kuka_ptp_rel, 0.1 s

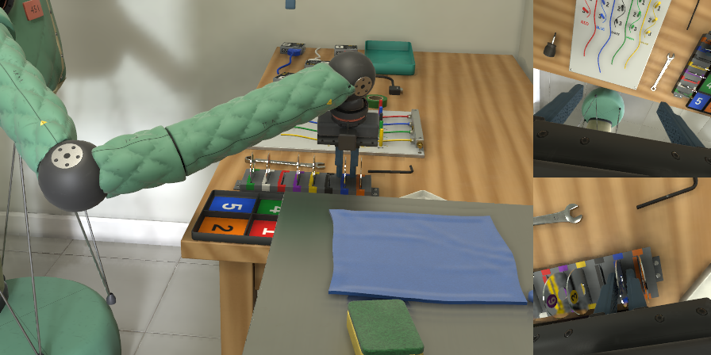R joints 53 46 -42 88 76 -98 -57, 861 -375 45, 2 25 -97, 100 -6 0, 14. L joints 102 21 -85 96 102 -98 76, 741 -75 318, 0 0 -100, 0 -100 0, 110. Torso joints 592. Camera 789 -1730 606, -5 92 -39, 100 6 1

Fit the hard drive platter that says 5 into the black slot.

; hold
